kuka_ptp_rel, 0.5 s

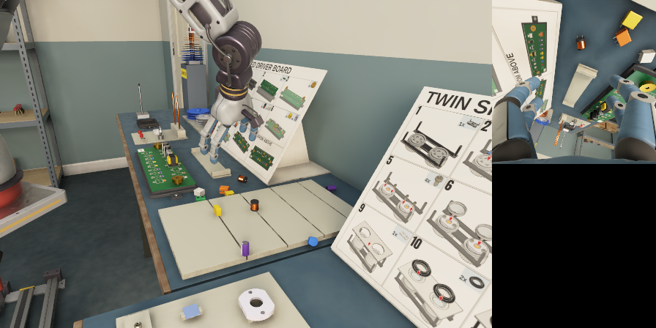R joints 61 31 110 39 48 116, 651 -392 96, 39 25 -89, -85 46 -25, 106, tips 19 -60 147, 18 62 147, -18 62 147, -18 -62 147. Torso joints 361. Base. Camera -45 -692 339, 87 32 -37, 35 -94 0

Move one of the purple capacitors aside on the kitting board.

PTP_REL {A1 3.62, A2 1.72, A3 -3.38, A4 -2.94, A5 -3.62, A6 -41.69}
GRIP(76.8)
SET_thumb({thumb_x -0.1, thumb_y 9.2, thumb_z -0.9})
SET_index({index_x 0.0, index_y -16.2, index_z -3.0})
SET_middle({middle_x 0.0, middle_y -17.5, middle_z -4.5})
SET_ring({ring_x 0.0, ring_y 17.0, ring_z -4.5})
